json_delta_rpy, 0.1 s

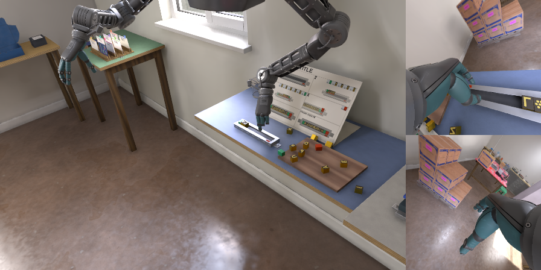R 583 -254 430, 0 0 -100, 100 0 0, 96, tips 15 -12 123, 21 106 124, 4 106 125, -13 107 122. L 54 207 60, 0 -1 -100, -89 -45 1, 19, tips 15 -23 124, 15 -71 125, 6 -43 74, -10 -40 66. Base. Camera 1063 957 891, -54 -63 -56, -68 72 -14

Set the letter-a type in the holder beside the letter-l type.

{"left": {"position": {"x": 4.9, "y": 23.8, "z": -0.5}, "rotation": {"roll": 0.0, "pitch": 0.0, "yaw": 8.5}}}
